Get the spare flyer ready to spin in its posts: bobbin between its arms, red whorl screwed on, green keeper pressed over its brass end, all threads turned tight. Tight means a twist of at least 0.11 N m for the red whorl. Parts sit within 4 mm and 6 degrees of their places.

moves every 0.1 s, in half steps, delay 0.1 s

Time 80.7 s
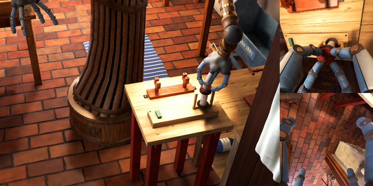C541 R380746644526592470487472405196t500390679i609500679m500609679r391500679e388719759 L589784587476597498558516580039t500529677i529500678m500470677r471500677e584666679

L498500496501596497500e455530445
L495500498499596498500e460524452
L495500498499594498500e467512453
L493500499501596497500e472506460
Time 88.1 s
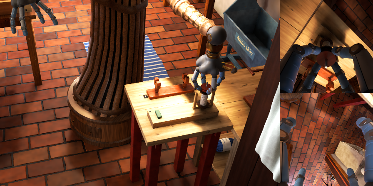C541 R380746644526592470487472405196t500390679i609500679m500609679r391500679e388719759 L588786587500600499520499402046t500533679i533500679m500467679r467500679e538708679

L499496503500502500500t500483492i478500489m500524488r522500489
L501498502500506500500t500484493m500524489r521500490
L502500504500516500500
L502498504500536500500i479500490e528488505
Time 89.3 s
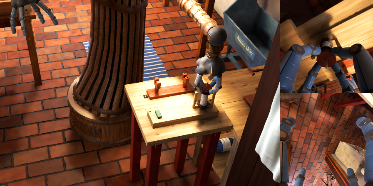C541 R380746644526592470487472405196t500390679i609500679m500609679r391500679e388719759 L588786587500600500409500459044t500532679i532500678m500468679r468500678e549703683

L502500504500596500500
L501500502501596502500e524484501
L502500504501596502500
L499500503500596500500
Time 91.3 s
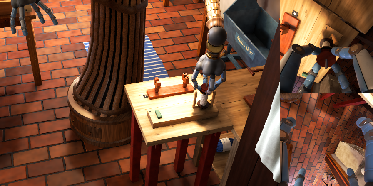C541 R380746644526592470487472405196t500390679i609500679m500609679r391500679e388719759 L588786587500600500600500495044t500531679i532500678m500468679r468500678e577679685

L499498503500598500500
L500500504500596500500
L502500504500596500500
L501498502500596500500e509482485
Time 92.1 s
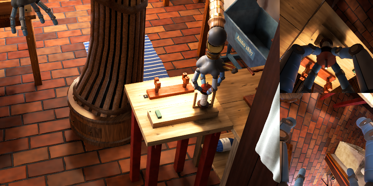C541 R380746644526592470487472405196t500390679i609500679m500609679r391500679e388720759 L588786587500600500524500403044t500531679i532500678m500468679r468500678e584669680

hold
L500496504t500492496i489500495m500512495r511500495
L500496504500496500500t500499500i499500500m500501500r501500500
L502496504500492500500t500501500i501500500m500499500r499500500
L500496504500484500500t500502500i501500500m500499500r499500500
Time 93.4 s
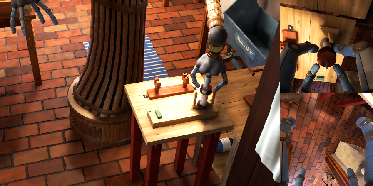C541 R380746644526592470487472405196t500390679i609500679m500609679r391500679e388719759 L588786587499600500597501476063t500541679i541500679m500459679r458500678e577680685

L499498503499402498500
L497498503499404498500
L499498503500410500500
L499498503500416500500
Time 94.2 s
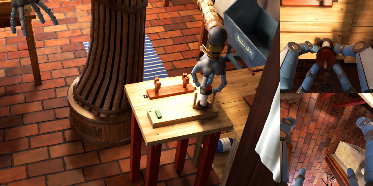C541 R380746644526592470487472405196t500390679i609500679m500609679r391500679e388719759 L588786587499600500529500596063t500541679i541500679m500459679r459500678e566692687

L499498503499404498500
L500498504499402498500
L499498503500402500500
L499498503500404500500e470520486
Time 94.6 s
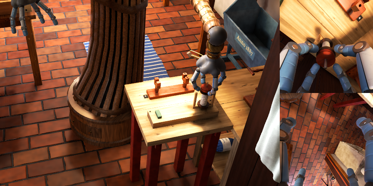C541 R380746644526592470487472405196t500390679i609500679m500609679r391500679e388719759 L588786587500600500456500590063t500541679i541500679m500459679r459500678e560697686

L499498503500404500500
L499498503500404500500
L499496503499404498500
L499498503499404498500e469516489
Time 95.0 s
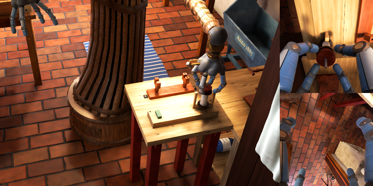C541 R380746644526592470487472405196t500390679i609500679m500609679r391500679e388719759 L588786587499600500411500545063t500541679i541500679m500459679r459500678e555700685

L500498504500402500500
L497498503500402500500
L501498502499404498500
L499498503499404498500e475512487
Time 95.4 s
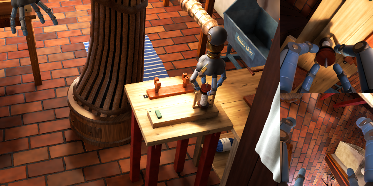C541 R380746644526592470487472405196t500390679i609500679m500609679r391500679e388719759 L588786587500600500407500464063t500541679i541500679m500459679r459500678e548704683

L500498504500404500500
L499498503500404500500
L501496502499404498500e479506485
L499496503499404498500
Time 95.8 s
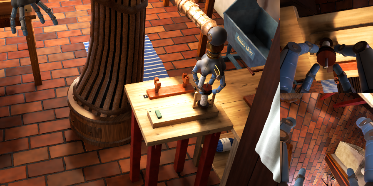C541 R380746644526592470487472405196t500390679i609500679m500609679r391500679e388719759 L588786587500600500448500415063t500541679i541500679m500459679r459500678e545705682

L497498503500428500500
L499498503500468500500
hold
hold
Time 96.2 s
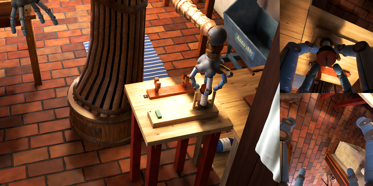C541 R380746644526592470487472405196t500390679i609500679m500609679r391500679e388719759 L588786587500600500488500401063t500541679i541500679m500459679r459500678e541706680

hold
Lt500499500m500502499r499500500
Lt500495500i496500500m500506499r503500500
Lr503500501
Lt500495500i496500500m500505500
Lt500495500i495500500m500504500r504500500
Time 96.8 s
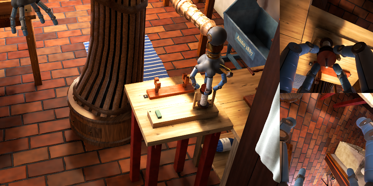C541 R380746644526592470487472405196t500390679i609500679m500609679r391500679e388719760 L588786587500600500487500401055t500537679i539500679m500463679r461500678e541707680

Lt500495500m500504500r505500500
Lt500495500i495500500m500505500r505500500
Lt500500499i495500500m500499500r505500500
Lt500501500i499500500r505500500
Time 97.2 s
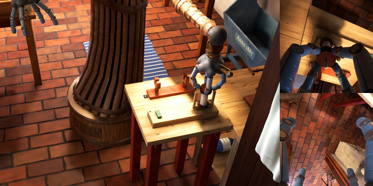C541 R380746644526592470487472405196t500390679i609500679m500609679r391500679e388719759 L588786587500600500487500401047t500533679i534500679m500466679r465500679e541706680

Lt500495498i495500498m500506498r505500498
Lt500488496i487500494m500515494r513500494
Lt500484493i479500490m500523490r521500489
Lt500484493i478500489m500523489r522501489
L502498504500504500500m500523489
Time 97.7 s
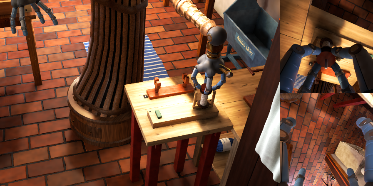C541 R380746644526592470487472405196t500390679i609500679m500609679r391500679e388719759 L588786587500600500487500401044t500531679i532500678m500467679r468499678e541707680

L502498504500510500500
L499500503500528500500
L499500503500548500500r521500490
L502498504500568500500
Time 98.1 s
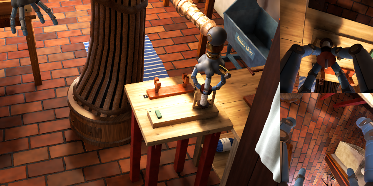C541 R380746644526592470487472405196t500390679i609500679m500609679r391500679e388719760 L588786587500600500466500406044t500531679i532500678m499467678r468500678e543706681

L502500504500586500500
L501500502500594500500
L502498504500598500500
L500500504500598500500e522490506
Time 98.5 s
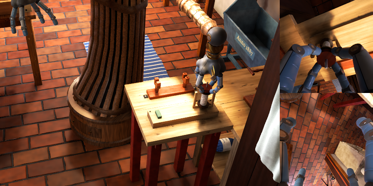C541 R380746644526592470487472405196t500390679i609500679m500609679r391500679e388719760 L588786587500600500419500441044t500531679i532500678m499468678r468500678e547704682

L502500504500598500500
L500500504500598500500
L502500504501596502500
L502498504501596502500e526482500
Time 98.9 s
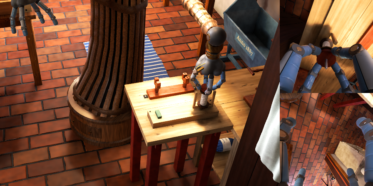C541 R380746644526592470487472405196t500390679i609500679m500609679r391500679e388719759 L588786587500600500402500522044t500531679i532500678m499468678r468500678e554700685

L502498504500598500500
L501500502500598500500
L501500502500598500500
L502500504501596502500e525478498
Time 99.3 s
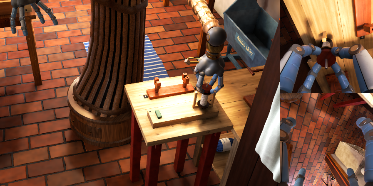C541 R380746644526592470487472405196t500390679i609500679m500609679r391500679e388719759 L588786587501600500443501582044t500531679i532500678m500468678r468500678e560696686

L502498504501596502500
L499500503500598500500
L501500502500598500500t500484492i479501490m501522490r521499490
L502498504500596500500
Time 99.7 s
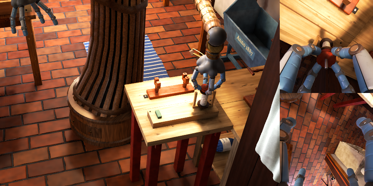C541 R380746644526592470487472405196t500390679i609500679m500609679r391500679e388719759 L588786587501600500505500600044t500531679i532500678m500468678r468500678e565693687

L502498504500596500500e523476493
L502498504500598500500
L499498503500598500500
L499498503500598500500
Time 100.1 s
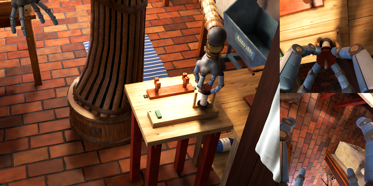C541 R380746644526592470487472405196t500390679i609500679m500609679r391500679e388719759 L588786587500600499572500570044t500531678i532500678m500467678r468499678e571687687

L501498502502598499500
L501498502502598499500e519474483
L500498504500596500500
L500498504500596500500
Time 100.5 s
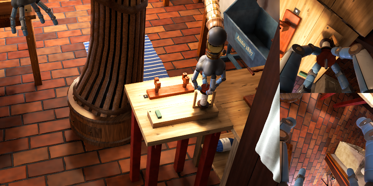C541 R380747644526592470487472405196t500390679i609500679m500609679r391500679e388719759 L588786587500600500600500502044t500531679i532500678m500467678r468499678e576681685

L501498502500598500500
L501498502500598500500
L501498502500598500500
L501498502502598499500
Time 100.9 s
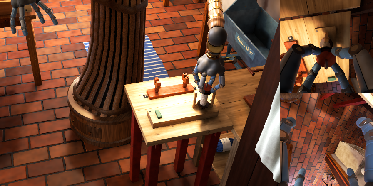C541 R380746644526592470487472405196t500390679i609500679m500609679r391500679e388720759 L588786587500600500568500427044t500531678i532500678m500467678r468499678e582673682

L499498503499596498500
L500500504500570500500e502490490
L502498504500532500500
Lm500523489r520500490
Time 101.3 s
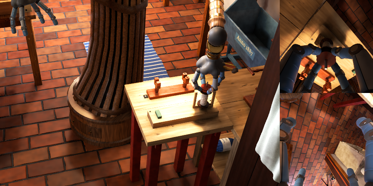C541 R380746644526592470487472405196t500390679i609500679m500609679r391500679e388719759 L588786587500600500525500403044t500531678i532500678m500467678r468499678e583670681

hold
Li481501491m500522490r519500491
Lt500492497i491500496m500511496r510500496
L499496503500498500500t500501500i500500501m500500501r500500501
L499496503500494500500i501500500m500499500r499500500
L501498502499488498500t500501500i501500500m500499500r499500500
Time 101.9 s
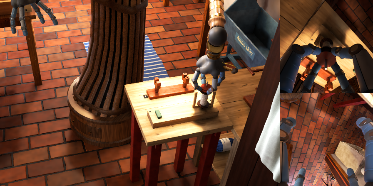C541 R380746644526592470487472405196t500390679i609500679m500609679r391500679e388719759 L588786587500600500524500403046t500532679i533500679m500466679r467499679e583670681

L501498502499472498500t500501499i502500499m500498499r498500499
L499496503500452500500t500503499i503500499m500497499r497500499e487518501
L499496503500434500500t500508500i506500500m500493500r493501500e473540509
L497498503500420500500i506500500r493501500
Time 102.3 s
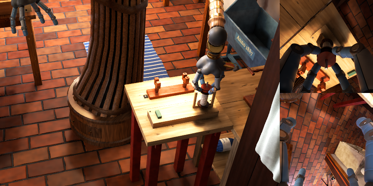C541 R380746644526592470487472405196t500390679i609500679m500609679r391500679e388719759 L588786587500600500550500414052t500535678i536500678m500463678r463499679e581674683

L498500505500412500500m500497500r495501500
L501498502499410498500t500501500i502500500r499500500e477530503
L499498503499408498500
L497498503500408500500r501500500
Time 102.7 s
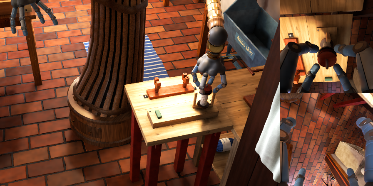C541 R380746644526592470487472405196t500390679i609500679m500609679r391500679e388719759 L588786587500600500590500456063t500541679i540500678m500459679r458500679e577679685

L499498503500408500500
L499498503500408500500
L499498503499412498500
L499498503499416498500
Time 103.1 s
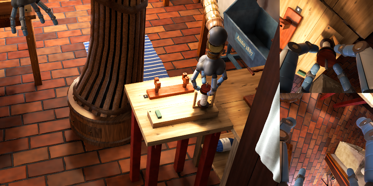C541 R380746644526592470487472405196t500390679i609500679m500609679r391500679e388719759 L588786587500600500597500525062t500541679i540500678m500459679r458500679e573685686

L499498503500418500500
L499498503500414500500
L499498503500410500500
L499498503500408500500
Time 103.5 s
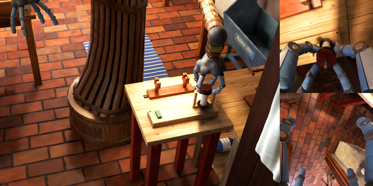C541 R380746644526592470487472405196t500390679i609500679m500609679r391500679e388719759 L588786587500600500561500579062t500541679i540500678m500459679r458500679e568690687

L499498503500408500500
L499498503499408498500
L500498504499408498500
L499498503500408500500e468522492
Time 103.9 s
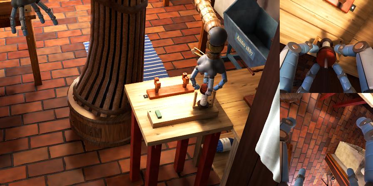C541 R380746644526592470487472405196t500390679i609500679m500609679r391500679e388719759 L588786587500600500495500600062t500541679i540500678m500459679r458500679e563694686

L499498503500408500500
L497498503500408500500
L499498503499408498500
L499498503499410498500
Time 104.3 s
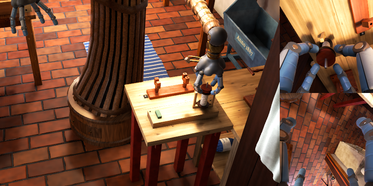C541 R380746644526592470487472405196t500390679i609500679m500609679r391500679e388719759 L588786587500600500425500566062t500541679i540500678m500459679r458500679e556700685

L499498503500410500500e471514488
L502496504500408500500
L499498503500420500500
L499498503499456498500
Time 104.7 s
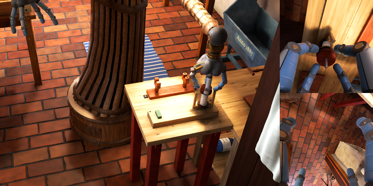C541 R380746644526592470487472405196t500390679i609500679m500609679r391500679e388719759 L588786587499600500400499503062t500541679i540500678m500459679r458500679e550703683

L499498503499486498500
hold
hold
Lt500496500i497500500m500503500r504500500
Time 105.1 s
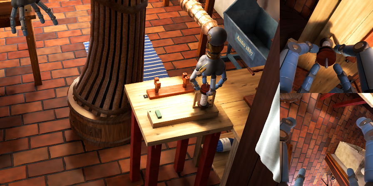C541 R380746644526592470487472405196t500390679i609500679m500609679r391500679e388719759 L588786587500600500401500490062t500541679i540500678m500459679r458500679e550703684

Lt500495500i496500500m500504500r505500500
Lt500495500m500504500r505500500
Lt500495500i496500500m500504500r505500500
Lt500495500i496500500m500504500r505500500
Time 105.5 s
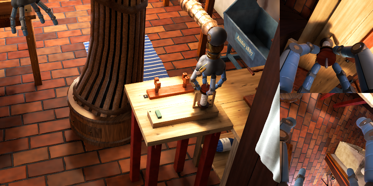C541 R380746644526592470487472405196t500390679i609500679m500609679r391500679e388719759 L588786587500600500400500490052t500536679i537500678m500463679r464500679e550703684

Lt500499500m500504500r505500500
Lt500501500i496500500m500505500r505500500
Lt500498499i499500499m500502499r502500499
Lt500486494i484500493m500515493r516500492
Lt500477489i471500485m500527485r529500484
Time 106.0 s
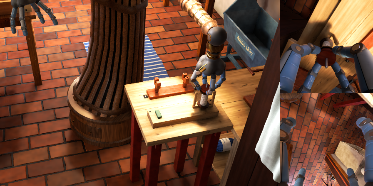C541 R380746644526592470487472405196t500390679i609500679m500609679r391500679e388719759 L588786587500600500400500490049t500535679i535500679m500467679r467500680e550703684

L499500503500502500500t500473486i464500480m500535480r536500479
L499504503500508500500
L499508503500520500500
L500512504500540500500t500475487r534501480
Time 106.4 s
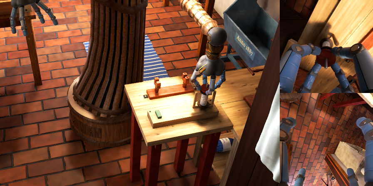C541 R380746644526592470487472405196t500390679i609500679m500609679r391500679e388719759 L588787587500600500400500493044t500532678i533500678m500468678r469500678e550703683

L502514504500558500500e509494496
L501514502500570500500
L499514503500576500500
L499514503500578500500
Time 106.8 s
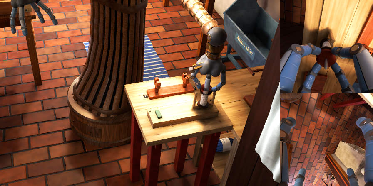C541 R380746644526592470487472405196t500390679i609500679m500609679r391500679e388719759 L588787587500600499408500539044t500532678i533500678m500468678r469500678e554700684

L500514504502578499500
L500514504502578499500e517488499
L500514504500578500500e514488498
L499514503500578500500e517486499
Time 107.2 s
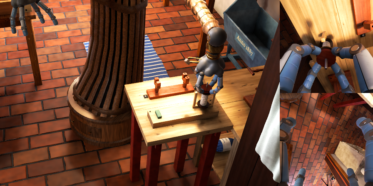C541 R380746644526592470487472405196t500390679i609500679m500609679r391500679e388719759 L588787586500600500445500584044t500532678i533500678m500468678r469500678e559697685

L500514504500568500500e516488498
L500514504500540500500
hold
hold
